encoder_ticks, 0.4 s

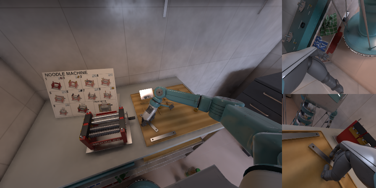R joints 60 40 -71 84 100 -72 -81, 436 -161 804, 0 0 -100, -40 92 0, 17, tips 17 24 107, 17 69 107, 6 44 74. L joints -55 20 0 110 0 -35 1, 25 337 610, -38 27 -89, -88 21 43, 96, tips 15 12 123, 21 -106 124, 4 -106 125. Torso joints 300. Base. Head -17 43. Camera 150 -25 1360, 69 -22 -69, -30 -95 0
2733,2503,1240,3007,3184,1230,1130,17,17,24,107,17,69,107,6,44,74,1424,2279,2044,3298,2045,1648,2058,96,15,12,123,21,-106,124,4,-106,125,300,0,0,2048,1851,2543

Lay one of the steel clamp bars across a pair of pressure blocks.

2730,2502,1240,3003,3182,1232,1126,8,18,32,106,18,61,108,6,44,74,1424,2279,2044,3299,2045,1647,2058,96,15,12,123,21,-106,124,4,-106,125,300,0,0,2048,1851,2543
